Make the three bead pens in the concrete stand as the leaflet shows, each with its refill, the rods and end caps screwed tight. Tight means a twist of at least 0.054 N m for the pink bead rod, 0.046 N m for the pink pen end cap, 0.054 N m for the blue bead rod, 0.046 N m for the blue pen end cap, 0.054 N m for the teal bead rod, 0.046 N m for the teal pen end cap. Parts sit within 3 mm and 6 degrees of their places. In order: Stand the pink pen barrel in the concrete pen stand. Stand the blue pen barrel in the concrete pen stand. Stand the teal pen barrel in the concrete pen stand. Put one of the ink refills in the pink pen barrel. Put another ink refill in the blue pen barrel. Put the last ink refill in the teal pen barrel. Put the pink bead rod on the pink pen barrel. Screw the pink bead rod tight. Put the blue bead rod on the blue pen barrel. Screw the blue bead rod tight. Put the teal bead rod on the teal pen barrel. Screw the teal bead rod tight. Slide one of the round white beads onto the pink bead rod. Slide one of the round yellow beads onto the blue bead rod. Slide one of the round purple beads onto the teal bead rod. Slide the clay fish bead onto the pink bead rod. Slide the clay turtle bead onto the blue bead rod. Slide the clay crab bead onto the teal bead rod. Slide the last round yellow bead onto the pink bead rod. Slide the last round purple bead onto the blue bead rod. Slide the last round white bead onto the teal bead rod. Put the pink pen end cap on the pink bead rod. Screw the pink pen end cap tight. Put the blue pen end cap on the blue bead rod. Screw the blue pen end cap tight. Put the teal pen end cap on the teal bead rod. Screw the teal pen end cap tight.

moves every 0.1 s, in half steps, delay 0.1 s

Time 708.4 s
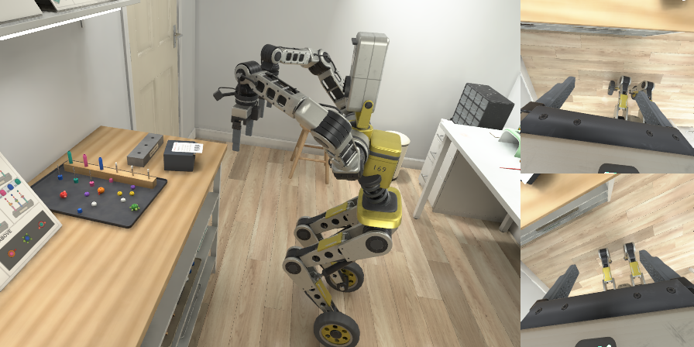C531 R516631581500600500529500596110e569590629 L497628505500600500529500596110e554594465

hold
R500496500 L500496500
R500486500e500486500 L500486500e500486500
R500470500e500468500 L500470500e500470500
R500456500e500458500 L500456500e500458500
R500448500e500456498 L500448500e501454504
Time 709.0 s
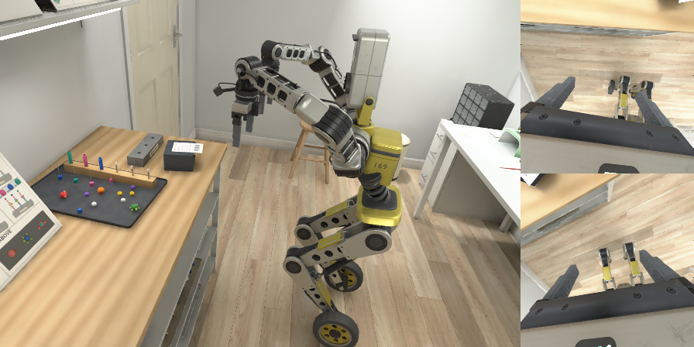C531 R516625581500600500529500596110e569584629 L497622505500600500529500596110e554588465

R500450500e500456498 L500450500e501454504
R500456500e500456500 L500456500e500456500
R500456500e500456500 L500456500e500456500
R500458500e500456500 L500458500e500458500
R500456500e500458500 L500456500e500458500
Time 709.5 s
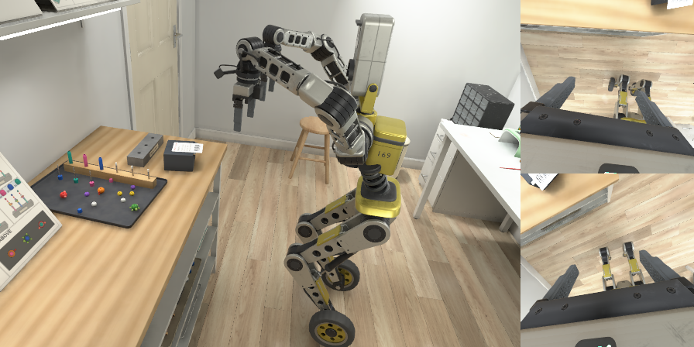C531 R516612581500600500529500596110e569573628 L497610505500600500529500596110e554576466

R500460500e500458500 L500460500e500458500
R500458500e500458500 L500458500e500458500
R500460500e500458500 L500460500e500458500
R500460500e500458500 L500460500e500458498
R500470500e499460504 L500470500e499462496
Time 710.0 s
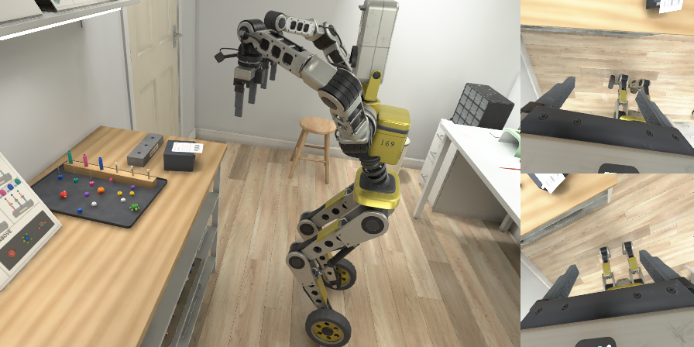C531 R516601581500600500529500596110e569562628 L497599505500600500529500596110e555565466

R500482500e499472504 L500482500e499474496
hold
hold
hold
hold
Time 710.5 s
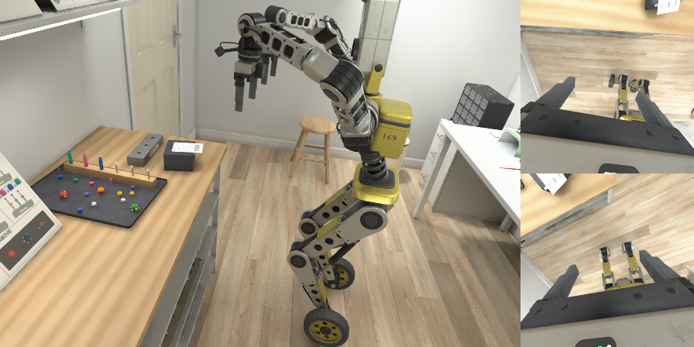C531 R516599581500600500529500596110e568558629 L497596505500600500529500596110e554562465

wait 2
R496500499500498502500
R491502497499496506500
R483506495500494510500
R476508492500490514500
R470508489499486516500
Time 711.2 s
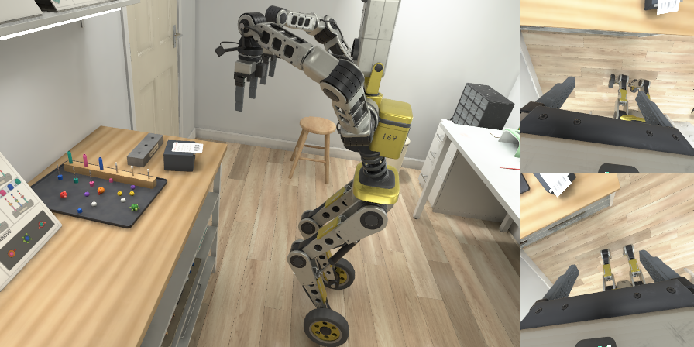C531 R513600580493600500524502597110e568558629 L497596505500600500529500596110e555562465

R463508488499484520500
R457506485500482526500
R452506480501476530500
R449502474502470534500
R444498471502466538500
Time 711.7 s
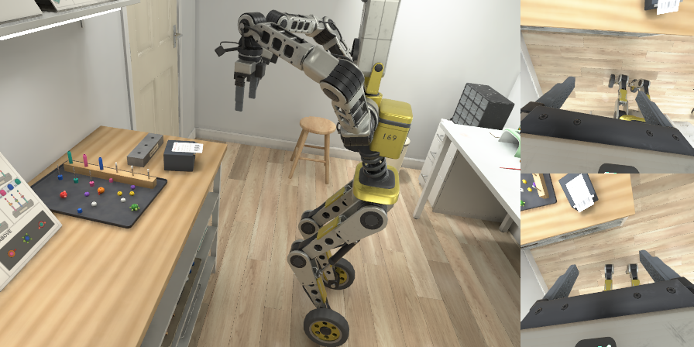C531 R502602576473596497506505600110e567559629 L497596505500600500529500596110e555562465

R443494465503462542500
R444488457503458544500
R447480448504454548500
R453474439507450552500e499502504
R460468434507446554500e499502504
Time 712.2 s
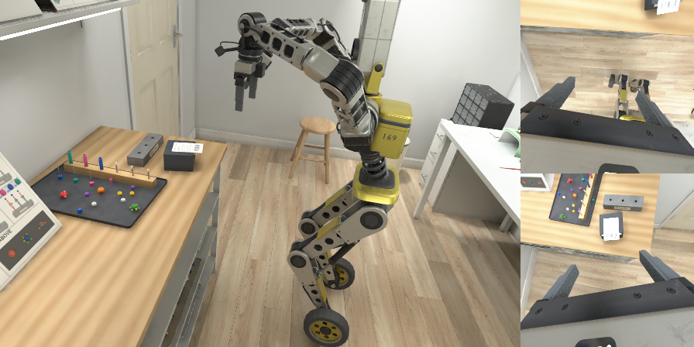C531 R488599565440579483468496595110e566561630 L497596505500600500529500596110e555562465

R469460428507444556500
R479454424506442558500
R491448424502442560500
R504442430498442561500
R516438438496444560500
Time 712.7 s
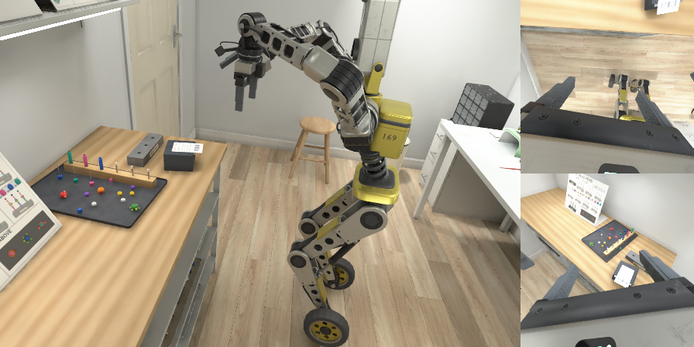C531 R482587545425543450435464567110e564564633 L497596505500600500529500596110e555562465

R528434449494446560500e493518528
R538436463491448556500e496520533
R551442479491448552500e496524537
R558454492494450548500e495528539
R565470501501450544500e496528537
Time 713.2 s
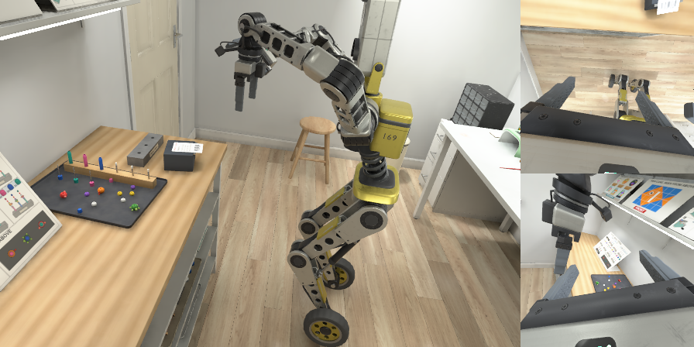C531 R492571535446504416436433537110e563570642 L497596505500600500529500596110e555562465

R568486507505452540500e498526535
R571510514512454534500e501524532
R572526520520456533500e501524532
R568544529527458530500e503524530
R561562538533460527500e503522528
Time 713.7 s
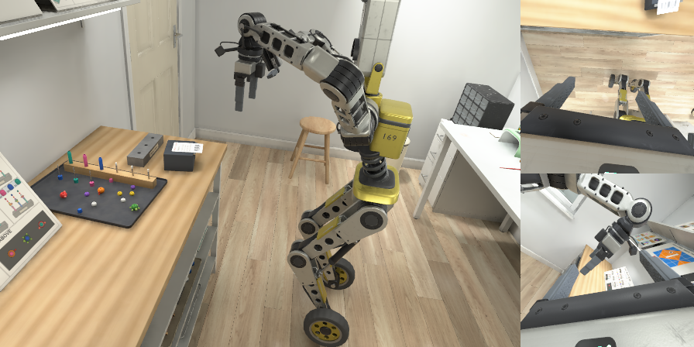C531 R511572539485503401454412504110e563576651 L497596505500600500529500596110e555562465

R553576548537464524500e505522528
R542586556542468521500e507520527
R531594566547474516500e506520525
R521598576549480514500e506520525
R511598585551484514500e508520525
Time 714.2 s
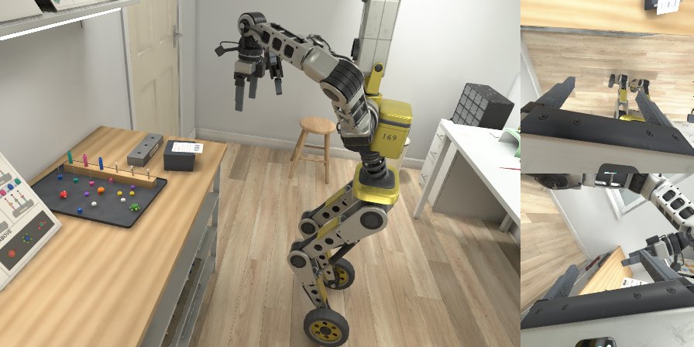C531 R522594553510539408476412460110e565582658 L497596505500600500529500596110e555562465

R501594591553488511500e508518521
R496588596554494509500e507516519
R491580601554498507500e507518519
R487570604552502505500e507514515
R483562602550504506500e509512515
